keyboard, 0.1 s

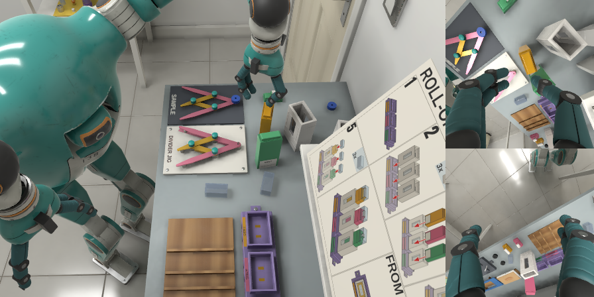R -283 613 244, 0 100 0, 49 0 87, 126, tips 0 -75 146, 12 74 147, -12 74 147. L 83 654 617, 0 100 0, 81 0 -59, 36, tips 0 28 145, 12 -26 147, -12 -26 146. Base. Camera 823, 0 81 58, 100 1 0

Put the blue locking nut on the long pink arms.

L> d7 f1 w1 q6
